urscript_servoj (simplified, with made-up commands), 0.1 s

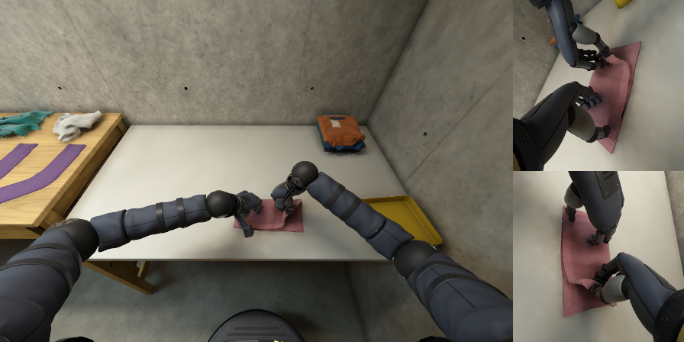R joints 36 25 -50 95 40 -83 -3, 495 -108 39, -17 -31 -93, 62 70 -35, 4, tips 15 37 125, 21 56 126, 4 56 126, -12 49 122, -27 51 109. L joints 48 32 -82 101 30 -51 29, 483 23 20, 7 5 -100, -67 74 -1, 50, tips 15 -14 124, 21 -79 126, 4 -80 126, -12 -80 121, -28 -82 109. Torso joints 740. Base. Head 0 49. Camera 128 0 669, 66 0 -75, 0 -100 0
right: servoj([0.6281, 0.4342, -0.8801, 1.6510, 0.6924, -1.4523, -0.0521])
right: rq_move(244)
right: set_thumb([0.015, 0.037, 0.125])
right: set_index([0.021, 0.056, 0.126])
right: set_middle([0.004, 0.056, 0.126])
right: set_ring([-0.012, 0.049, 0.122])
right: set_little([-0.027, 0.051, 0.109])
left: servoj([0.8332, 0.5498, -1.4261, 1.7631, 0.5288, -0.8830, 0.5045])
left: rq_move(122)
left: set_thumb([0.015, -0.014, 0.124])
left: set_index([0.021, -0.079, 0.126])
left: set_middle([0.004, -0.080, 0.126])
left: set_ring([-0.012, -0.080, 0.121])
left: set_little([-0.028, -0.082, 0.109])
set_torso([0.740])
set_base([0.000, 0.000, 0.0000])
set_head([-0.0006, 0.8496])

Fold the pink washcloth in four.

right: servoj([0.6506, 0.4367, -0.8712, 1.6712, 0.7182, -1.5055, -0.0444])
right: rq_move(253)
right: set_thumb([0.015, 0.039, 0.124])
right: set_index([0.021, 0.055, 0.126])
right: set_middle([0.004, 0.055, 0.125])
left: servoj([0.8319, 0.5478, -1.4284, 1.7566, 0.5303, -0.8807, 0.5027])
left: rq_move(123)
left: set_thumb([0.016, -0.015, 0.124])
left: set_index([0.022, -0.081, 0.125])
left: set_middle([0.004, -0.080, 0.125])
set_base([0.000, 0.000, 0.0003])
